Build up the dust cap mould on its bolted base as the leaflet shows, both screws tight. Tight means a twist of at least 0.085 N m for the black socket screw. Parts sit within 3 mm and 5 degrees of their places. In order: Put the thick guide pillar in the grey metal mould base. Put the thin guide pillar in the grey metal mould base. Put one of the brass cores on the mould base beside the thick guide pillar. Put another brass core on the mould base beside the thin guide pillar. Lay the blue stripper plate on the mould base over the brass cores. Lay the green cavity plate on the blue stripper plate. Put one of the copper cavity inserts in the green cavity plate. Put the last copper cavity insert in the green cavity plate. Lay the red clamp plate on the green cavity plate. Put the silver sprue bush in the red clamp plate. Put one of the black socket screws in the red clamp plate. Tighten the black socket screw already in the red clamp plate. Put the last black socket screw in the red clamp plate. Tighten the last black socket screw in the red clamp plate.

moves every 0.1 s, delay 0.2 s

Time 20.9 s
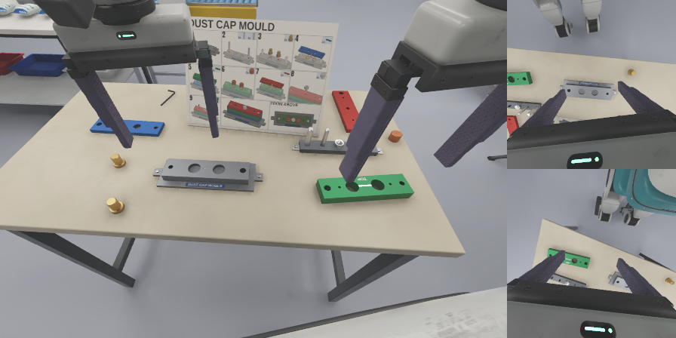C551 R543555298500600500402500481128e610483263 L463562318500600500402500481128e403497273

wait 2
R501499501500502500500
R504499503501504501500
R507498504501506502500
R509497505501509502500e507504491
R511497507502511502500e508504488
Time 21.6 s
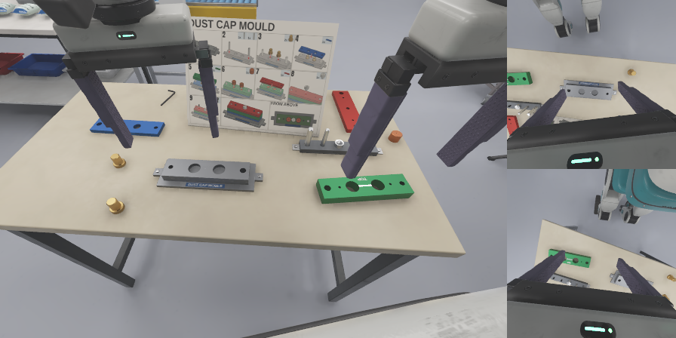C551 R545554299498600501401499487128e612484262 L463562318500600500402500481128e403497273

R513496507502513503500e511507487
R515497507501515504500e513509486
R517497508501517505500e514512485
R518498508501519506500e515515485
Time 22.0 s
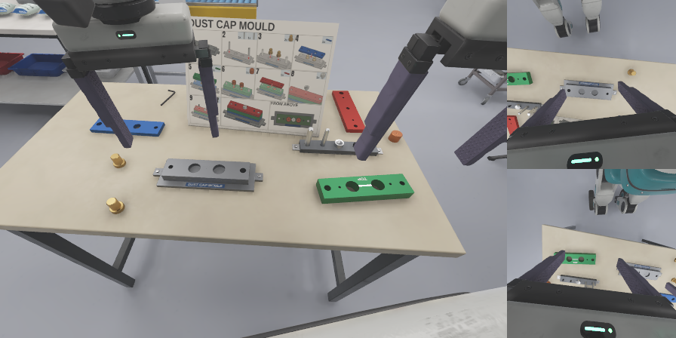C551 R551553302494600504400493507128e617487256 L463562318500600500402500481128e403497273

R518499508500520507500e516518485
R518500507500520507500e515521486
R517502507499520508500e515523487
R515504507498521509500e515525489
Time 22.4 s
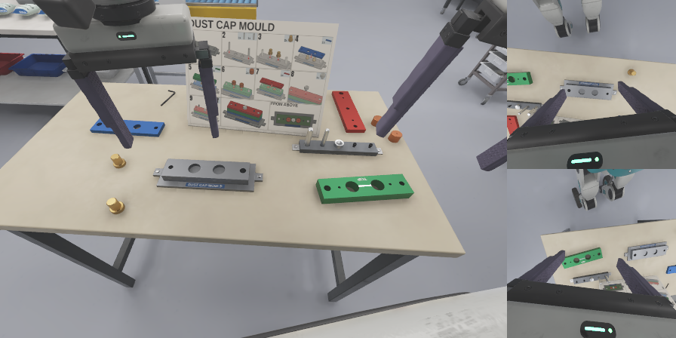C551 R559552305484598508409482536128e624496250 L463562318500600500402500481128e403497273

R513507506496521510500e514528492
R510509506495520510500e512529495
R506511506494518510500e511531498
R502513506493517510500e509533504
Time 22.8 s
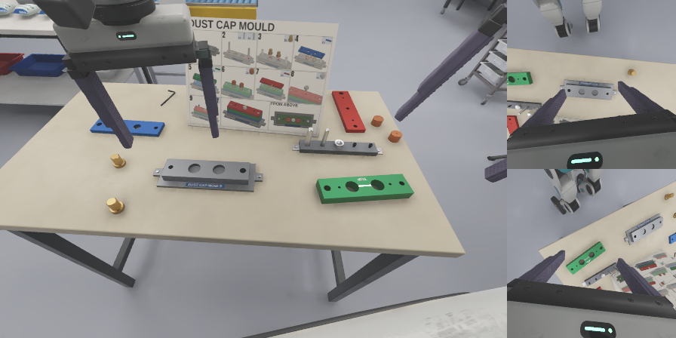C551 R564555308471595509429472564128e630509246 L463562318500600500402500481128e403497273

R497514507492516510500e507533508
R493514507491515509500e504531513
R488514507491513507500e502530518
R484514507491511506500e500526522
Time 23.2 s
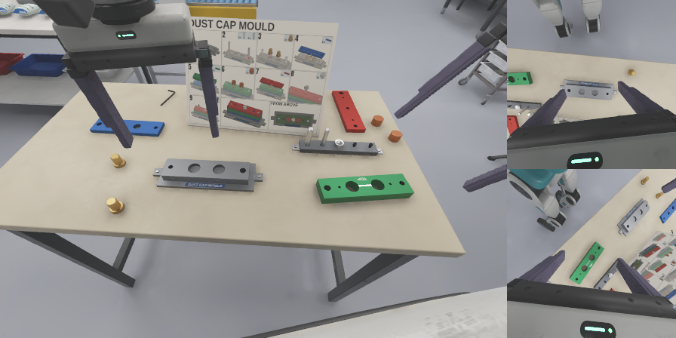C551 R564560311459591507450471581128e633520248 L463562318500600500402500481128e403497273

R481514506490509505500e496524525
R478513506490508503500e494520529
R477512506490507500500e491514530 Le500497500
R477510506491506498500e489507530 Le500499499
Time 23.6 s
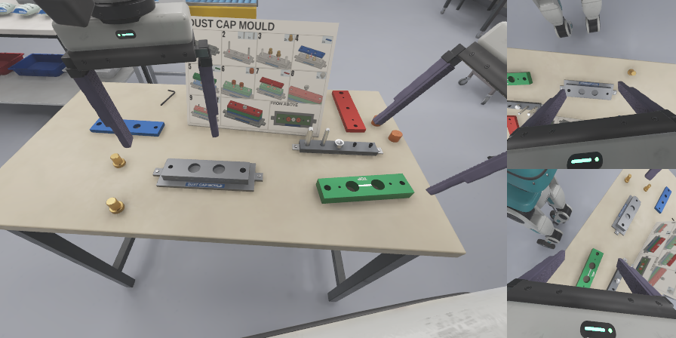C551 R555568314452588499467483593128e632535261 L463562318500600500402500481128e403497273

R476509506492506496500e488504533
R478508505493505495500e487498531
R481507504494505493500e487494528
R484506504496505491500e485490526 Le500499500
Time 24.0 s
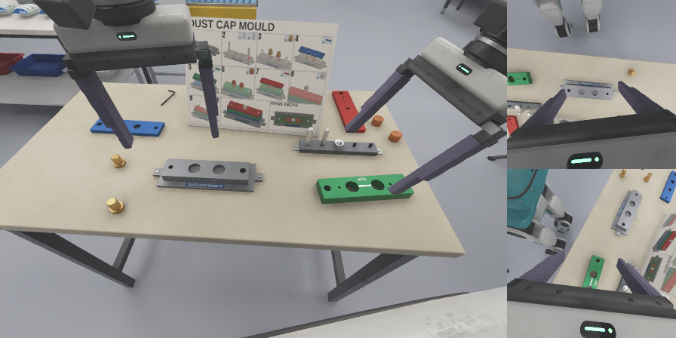C551 R545571317457590492475497597128e626536274 L463562318500600500402500481128e403496273

R487506505497505491500e485487523 Le500499500
R490505505498506490500e486486520
R493504505500506489500e485482518
R496503506501506489500e486481515
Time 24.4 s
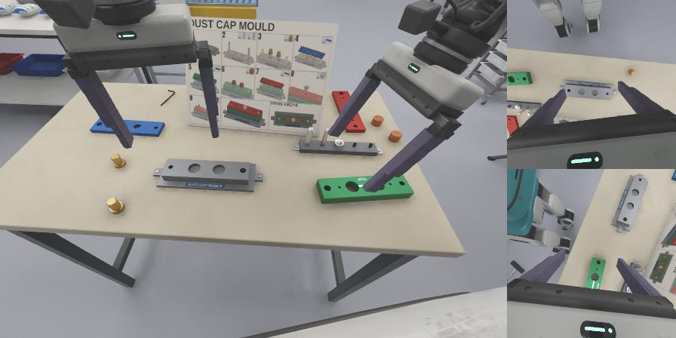C551 R539575319470595490484506599128e619531285 L463562318500600500402500481128e403496273

R498501507501506490500e486481513
R500500507502506490500e488481510
R502500507503506491500e489484508
R503499506503505492500e490485506
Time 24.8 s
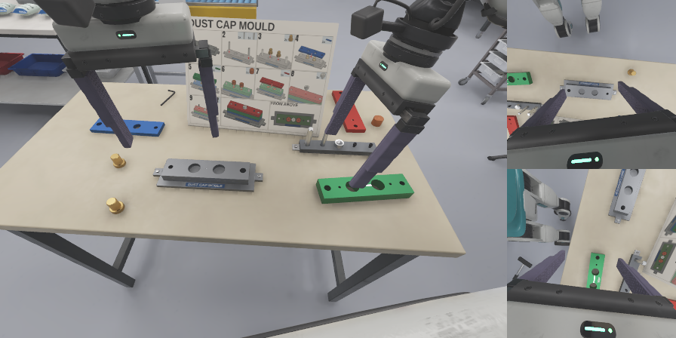C551 R537575321483598493493506600128e614524290 L463562318500600500402500481128e403496273

R504499506502504493500e492485504
R504499505502504494500e492486503
R503498504502504495500e494489502
R503499503502503496500
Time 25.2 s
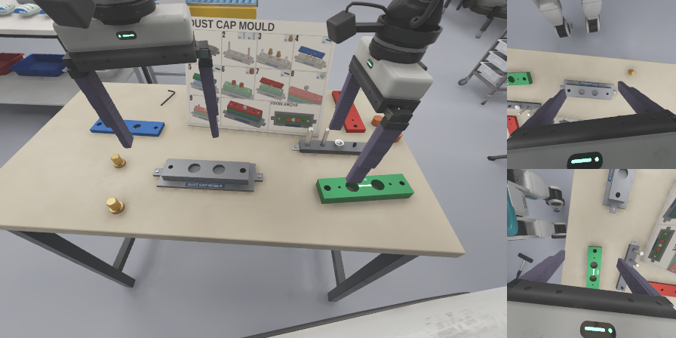C551 R539575324495600498501503600128e610517293 L463562318500600500402500481128e403496273

R502499502
hold
hold
R499504510500500499460 L494500492
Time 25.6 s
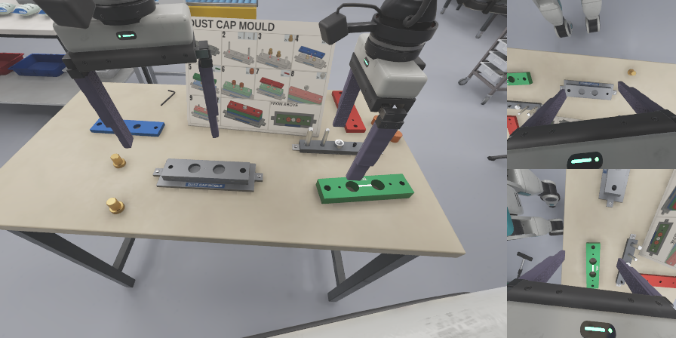C551 R540574325500600500505500600128e608514294 L463562318500600500402500481128e403496273

R498508522500500499460 L487500483
R495512535500500500460 L479500474
R494515546 L475500468
R494518553e474505520 L479500472
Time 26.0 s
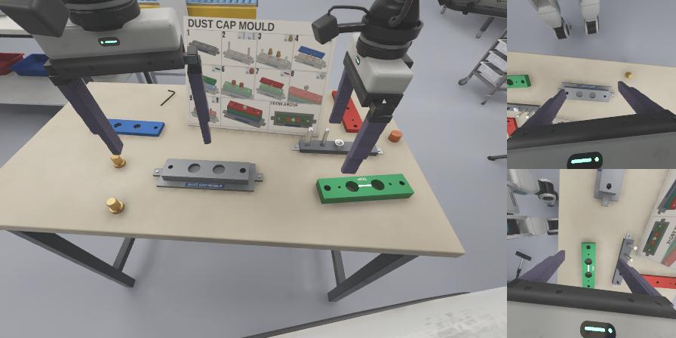C551 R539576332500600500505500600128e606515296 L459562313500600500402500481128e399496270

R493519555502500500460e470504520 L486500480
R494518552502500500460 L493500490
R495517546501500500473
R497516531
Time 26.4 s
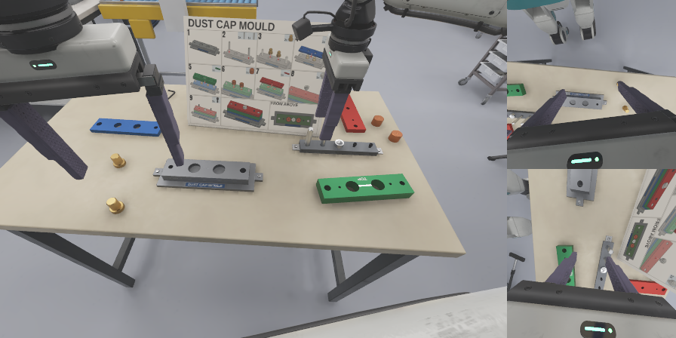C551 R536585357500600499505501600050e590518307 L451562302500600501402500481128e388497261

R499515516
R500508507
hold
R499500500
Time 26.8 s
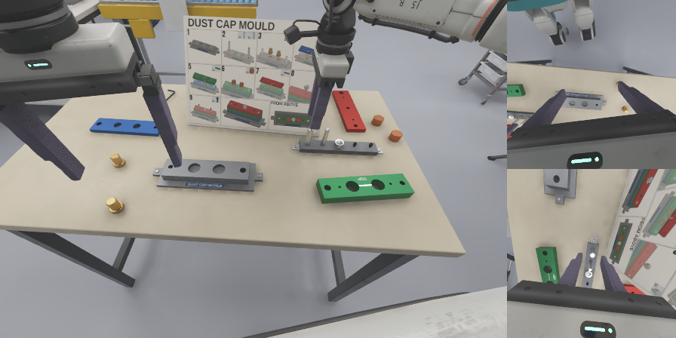C551 R535591366500600499505501600044e584521310 L451562302500600500402500481128e388497261

R500500500501500500500
hold
R500501500
R500507500
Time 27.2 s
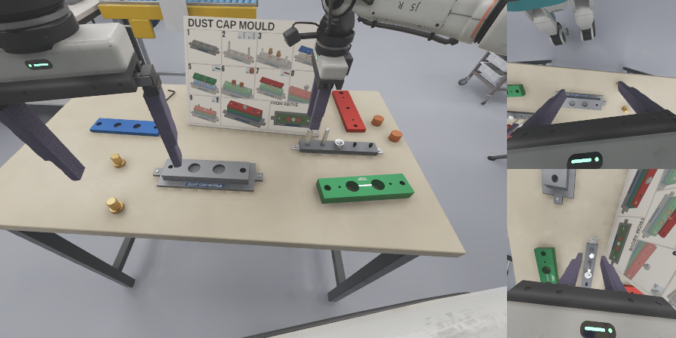C551 R535591367500600500505500600044e584521310 L451562302500600500402500481128e388497261

R500515500
R500521500
R500524500
R500521501
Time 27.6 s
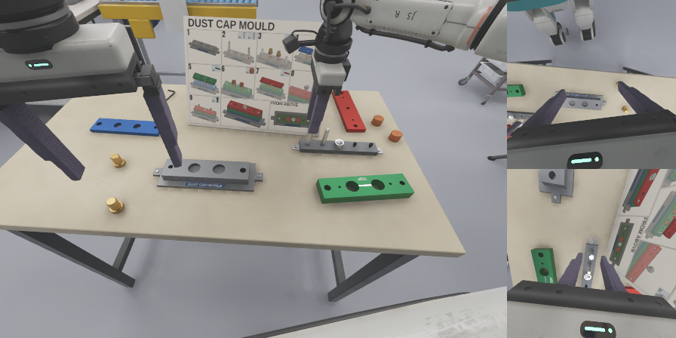C551 R535597367500600500505500600044e584524311 L451562302500600500402500481128e388497261

R500516500
R500509500
hold
hold
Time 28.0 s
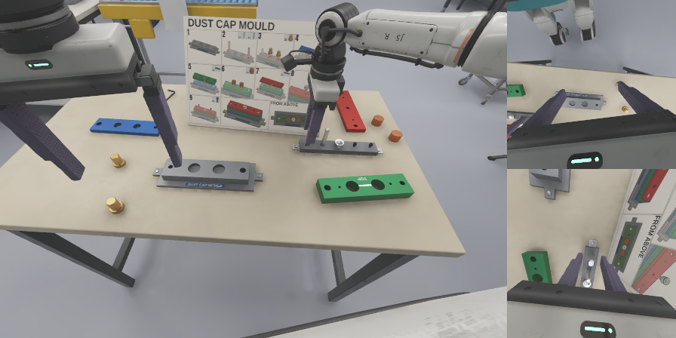C551 R535604367500600500505500600044e584527311 L451562302500600500402500481128e388497261

R500499500500500500460
R500499500500500500460
R500500500500500500460
R500500500500500500466
hold
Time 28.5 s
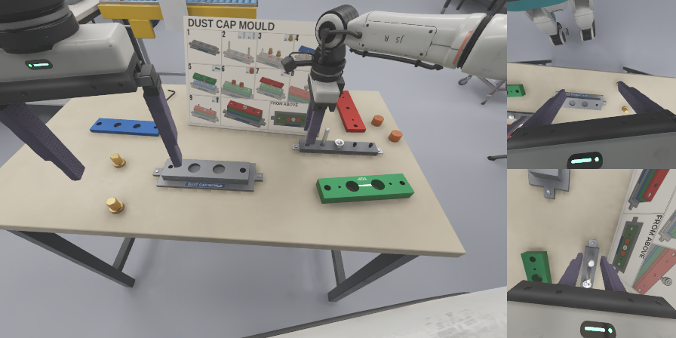C551 R535604367500600500505500600023e584527311 L451562302500600500402500481128e388497261

hold
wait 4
R500492500
R499483500
R496477498
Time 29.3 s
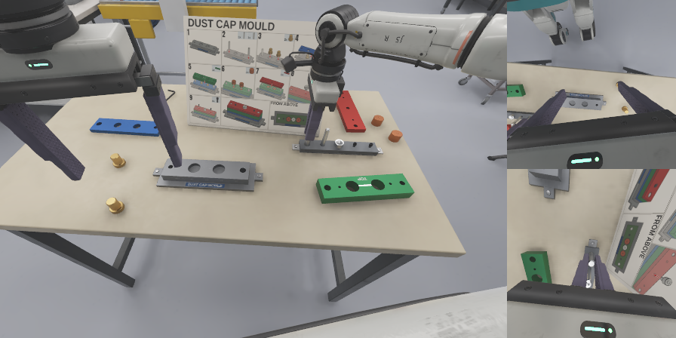C551 R535604367500600500505500600015e584527311 L451562302500600500402500481128e388497261

R491476494
R478483487
R465492480
R456497474e482493505
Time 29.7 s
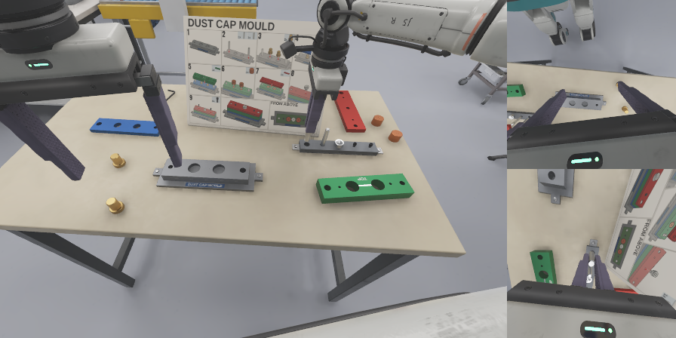C551 R531594365500600500505500600015e583523311 L451562302500600500402500481128e388497261

R450497470e478491505
R448498468
R449499469
R452499472
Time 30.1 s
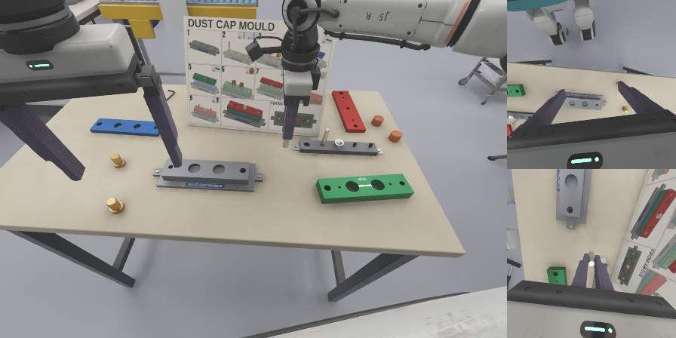C551 R511593352501600500505500600015e573520313 L451562302500600500402500481128e388497261

R458500475
R472506483
R485511491
R495508497
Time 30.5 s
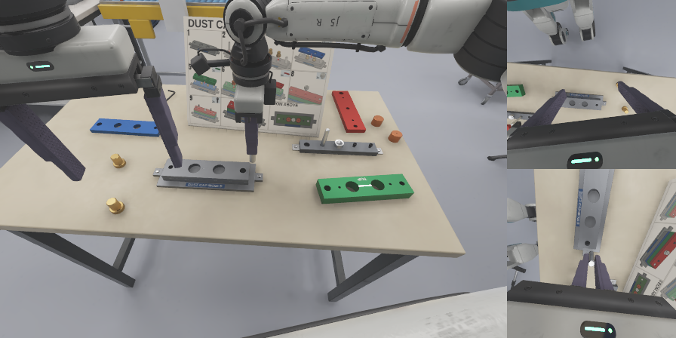C551 R492593340501600500505500600015e561520315 L451562302500600500402500481128e388497261

hold
hold
hold
R500501500
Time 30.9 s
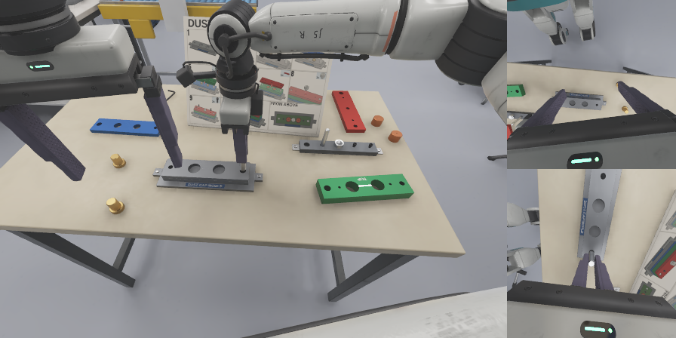C551 R489596339500600500505500600015e560521315 L451562302500600500402500481128e388497261

R500502500
R500503500
R500504501
R500505501
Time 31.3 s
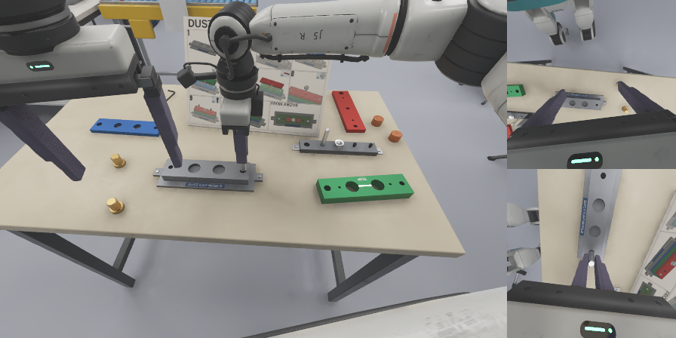C551 R489597339500600500505500600015e560521315 L451562302500600500402500481128e388497261

R500505500
R500504499
R500505500
R500505500
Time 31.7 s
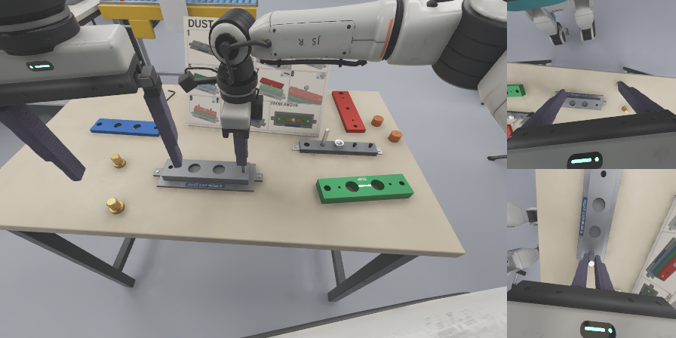C551 R489599339500600500505500600015e560522315 L451562302500600500402500481128e388497261

R500505500
R500505500
R500505500
R500504500
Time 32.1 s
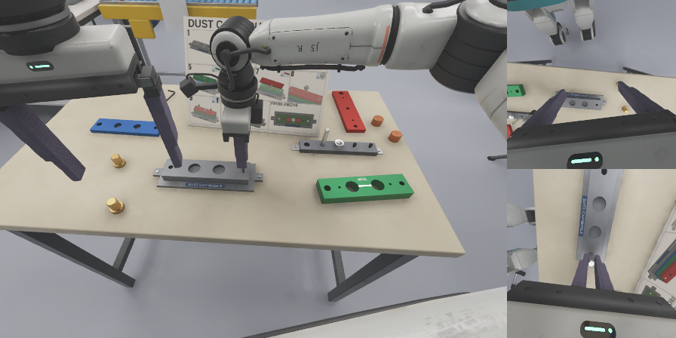C551 R489602339500600500505500600015e560524315 L451562302500600500402500481128e388497261

R500504500
R500503500
hold
R500501500
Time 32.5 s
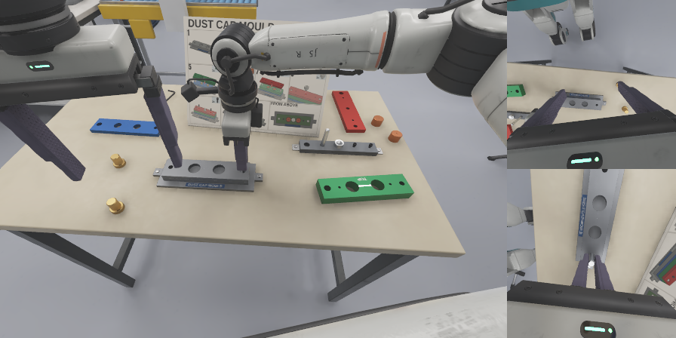C551 R489603339500600500505500600015e559525315 L451562302500600500402500481128e388497261

hold
hold
R500501500500500500513
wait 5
R500495500500500500512
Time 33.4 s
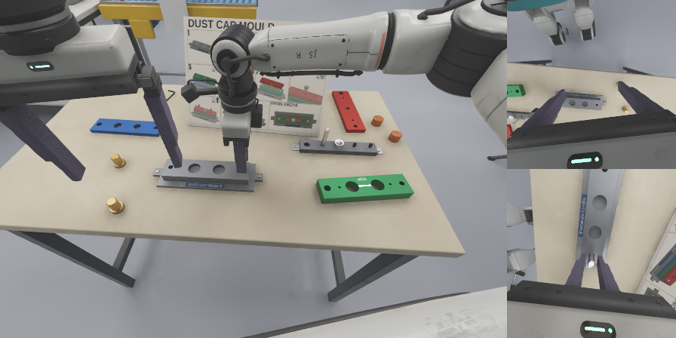C551 R489604339500600500505500600028e559525315 L451562302500600500402500481128e388497261

R500486500
R504477502
R509472504
R519476509
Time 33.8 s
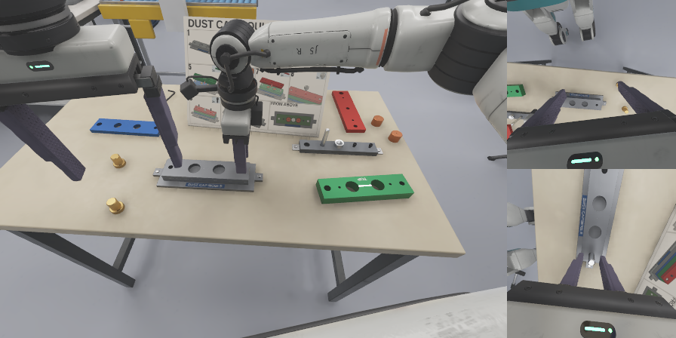C551 R489599339500600500505500600040e560522315 L451562302500600500402500481128e388497261

R532486515e525490495
R542493519e531494494
R547496522
R549497524
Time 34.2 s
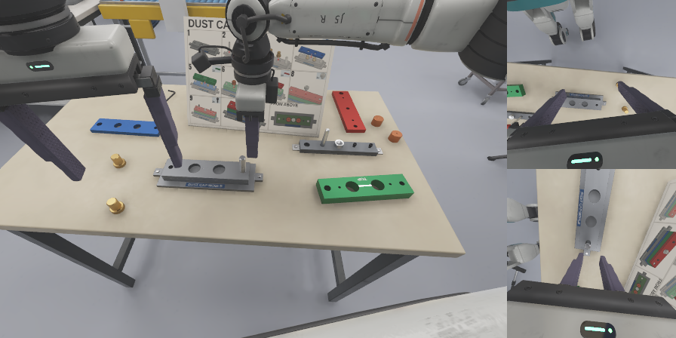C551 R500591344500600500505500600040e571518313 L451562302500600500402500481128e388497261

R550498523
R551498523
R550498524
R547498522
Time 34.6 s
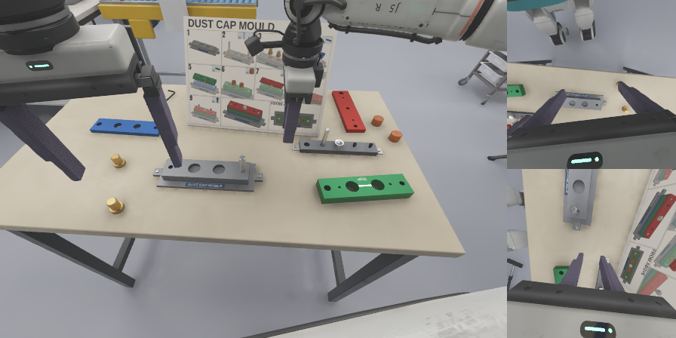C551 R522589355500600500505500600040e584519310 L451562302500600500402500481128e388497261

R543498519
R532502515
R519508509
R509509505
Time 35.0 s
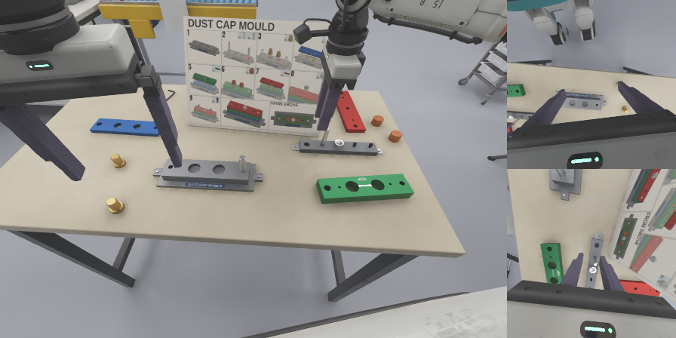C551 R542589364500600500505500600040e591521307 L451562302500600500402500481128e388497261

hold
R500501500
hold
hold
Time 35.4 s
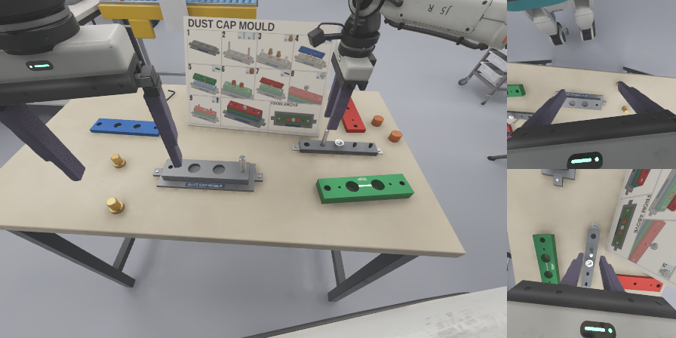C551 R546591366500600500505500600040e592522307 L451562302500600500402500481128e388497261

R500507500
R500515500
R500521500
R500524500
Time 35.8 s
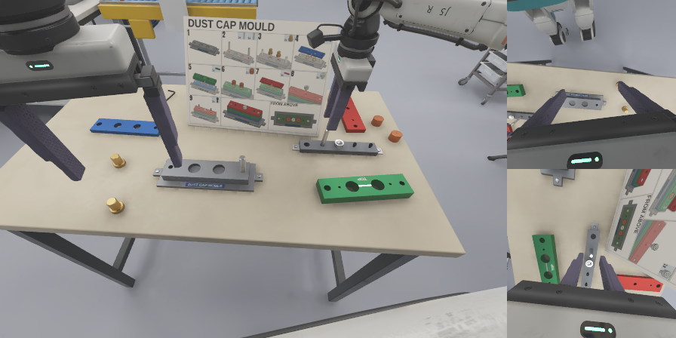C551 R546593366500600500505500600040e592524307 L451562302500600500402500481128e388497261

R500522499
R500516500e500503500
R500508500
hold
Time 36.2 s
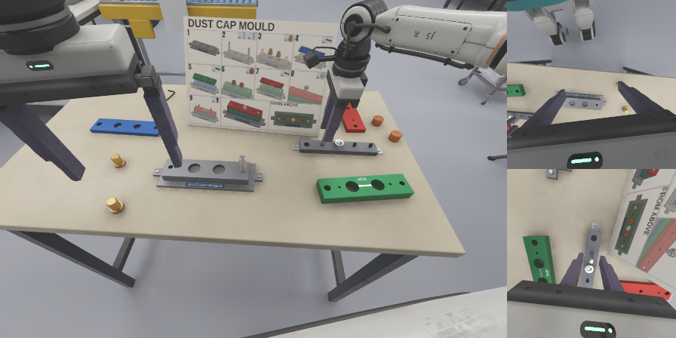C551 R546603366500600500505500600040e592527308 L451562302500600500402500481128e388497261

hold
R500500500500500500460
hold
hold
hold
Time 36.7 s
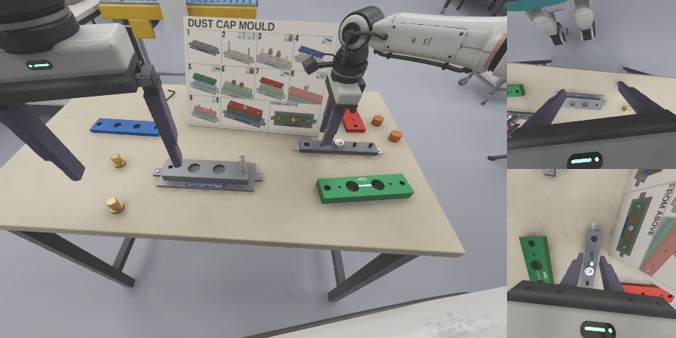C551 R546604366500600500505500600040e592527308 L451562302500600500402500481128e388497261

hold
hold
hold
hold
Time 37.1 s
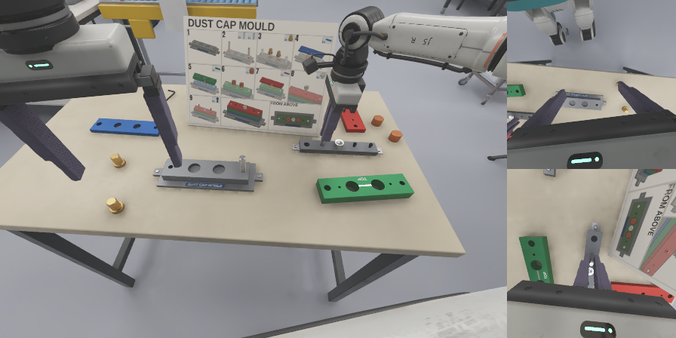C551 R546604366500600500505500600010e592527308 L451562302500600500402500481128e388497261

R500492500
R500484500
R500479499
R500477496
R500474485
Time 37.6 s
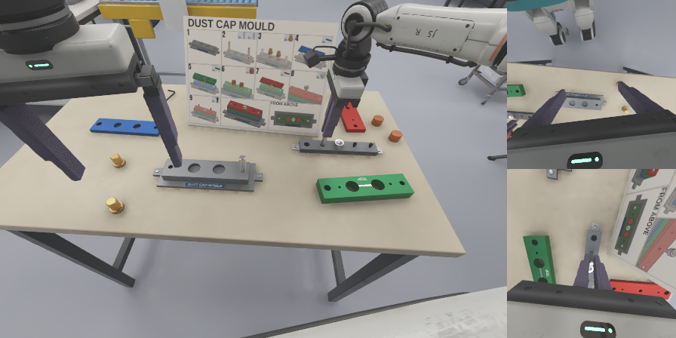C551 R546598366500600500505500600010e592525307 L451562302500600500402500481128e388497261

R500472474
R500472463
R501473456
R501475456
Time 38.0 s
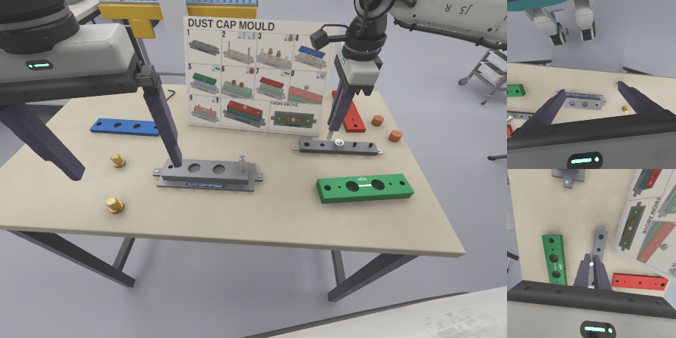C551 R546586355500600501505499600010e599520302 L451562302500600500402500481128e388497261

R500478460e518491483
R500483469e511491488
R500489480
R500495491
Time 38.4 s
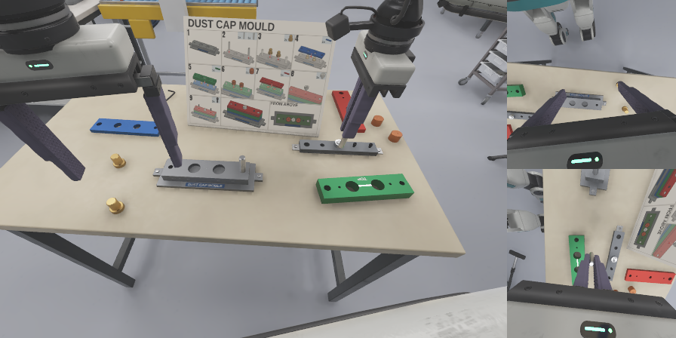C551 R546577338500600501505499600010e608516295 L451562302500600500402500481128e388497261

R500499497
hold
hold
B501500500
B509500500
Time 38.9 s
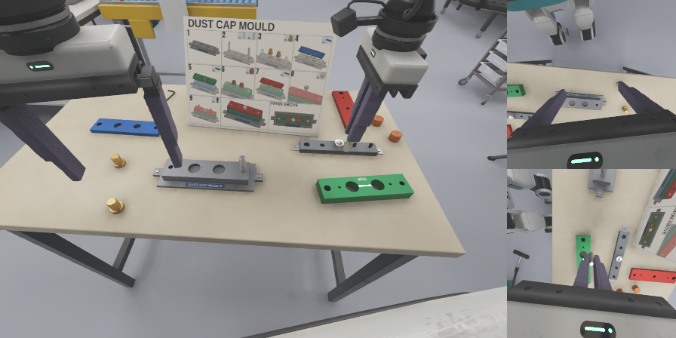C551 R546576335500600500505500600010e608515294 L451562302500600500402500481128e388497261

B523500500
B538500500
B548500500
B552500500
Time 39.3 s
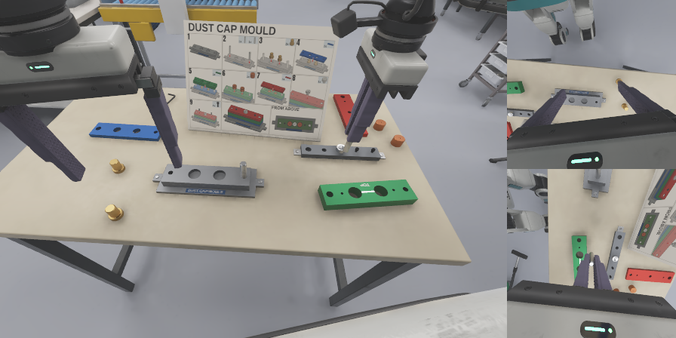C551 R546576336500600501505499600010e608516294 L451562302500600500402500481128e388497261

B548500500
B538500500
B524500500
B509500500
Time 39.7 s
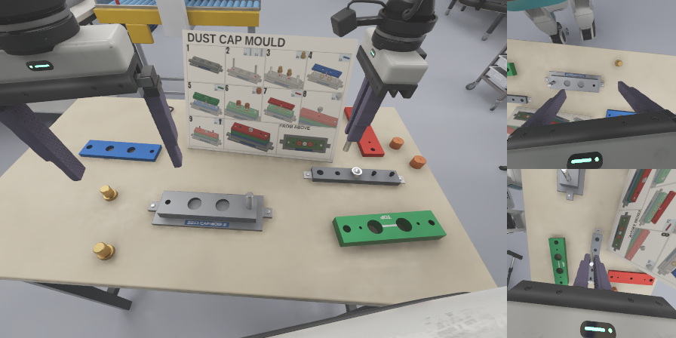C551 R546576335501600500505500600010e608515293 L451562302500600500402500481128e388497260

hold
hold
hold
hold
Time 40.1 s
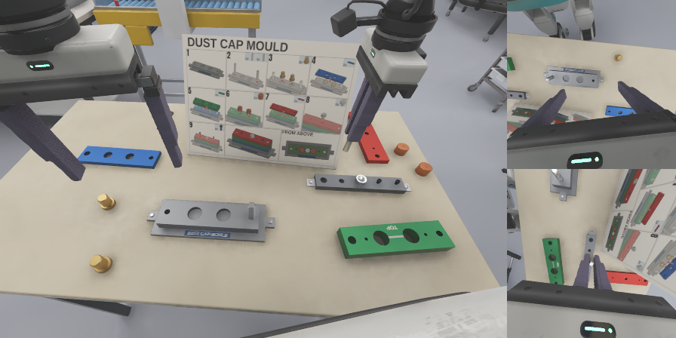C551 R546576336500600500505500600010e608516294 L451562302500600500402500481128e388497261

hold
hold
R491501498 L492500496
R480503495 L482500491
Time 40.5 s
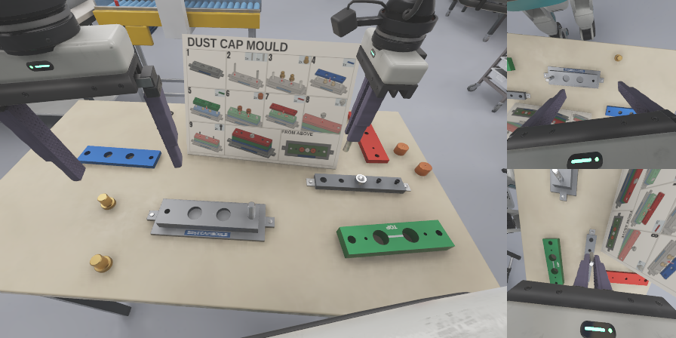C551 R546576336500600500505500600010e608516294 L451562302500600500402500481128e388497261

R466506491 L469500485
R455507489 L460500481
R449508487 L455500478
R447509486e463493520 L452500476e471518458
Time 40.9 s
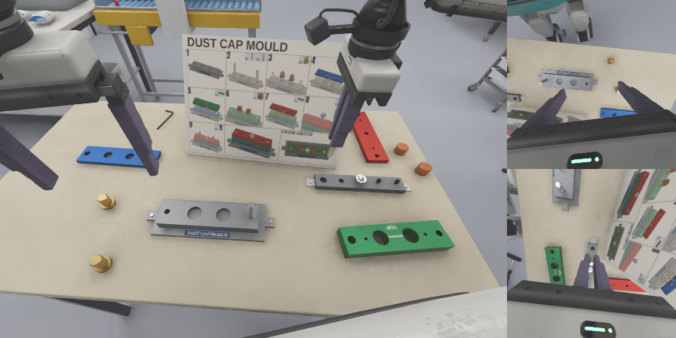C551 R532578332501600500505500600010e600514300 L438562296500600500402500481128e378501251

R447509486e460493518 L451500476e475520456
R447508487e458496517 L451500476e479523457
R447509487e456499515 L453500477
R446509487e454500512 L458500479
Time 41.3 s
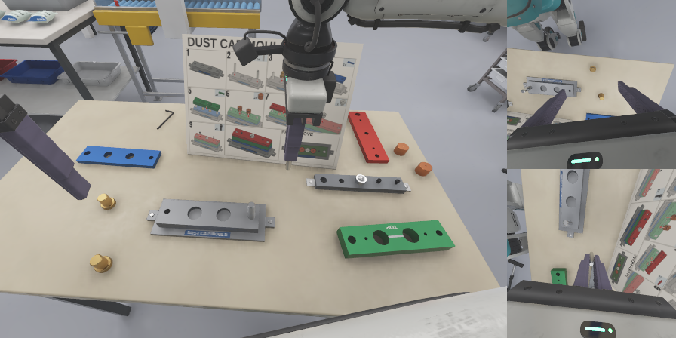C551 R509582325501600500505500600010e581512309 L417562285501600501402501481128e366511231

R447509486e452501509 L469500485
R447509486e452503506 L480500490
R447509487e451503502 L490500496
R447509487 L497500499
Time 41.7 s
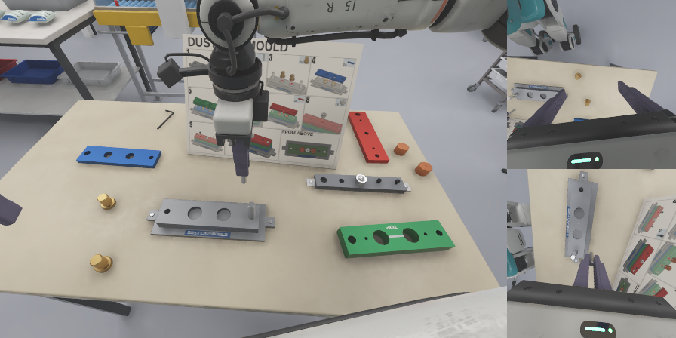C551 R485586319501600500505500600010e559512313 L403562278501600500402501481128e363520219

R447509487
R448509488 L500500500
R452508489
R459508490
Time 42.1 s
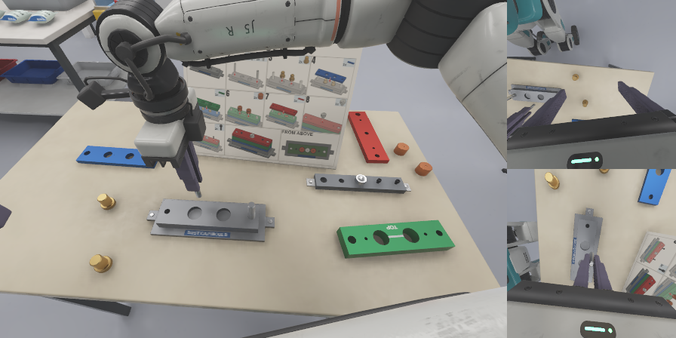C551 R461590313501600499505500600010e535515310 L402562277500600500402500481128e363520218

R474511494
R488513498
R496508500
hold
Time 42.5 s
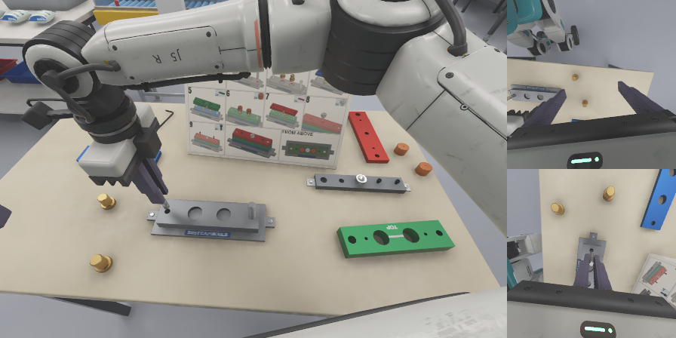C551 R449595309501600500505500600010e524518306 L402562277500600500402500481128e363520219

hold
R501500501
hold
hold
R501500500
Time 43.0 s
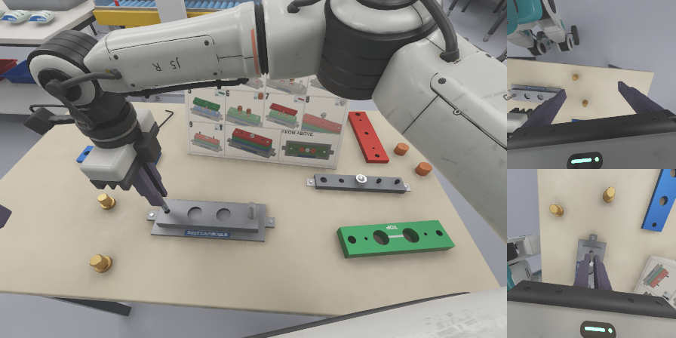C551 R448596309500600500505500600010e523520306 L402562277500600500402500481128e363520218

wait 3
R500501500
R499502500
R499503500
R500504500
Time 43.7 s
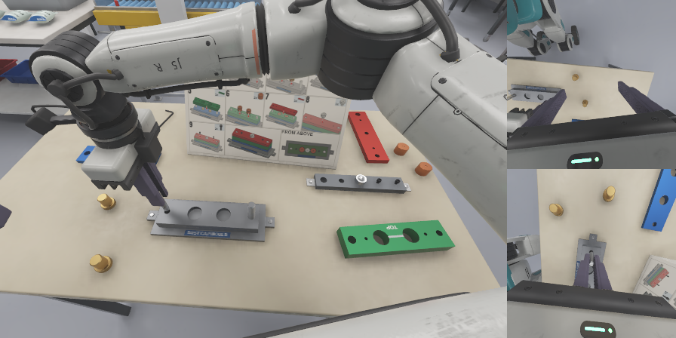C551 R449596309500600500505500600010e523520306 L402562277500600500402500481128e363520218

R500505499
R500505500
R500505500
R500506500
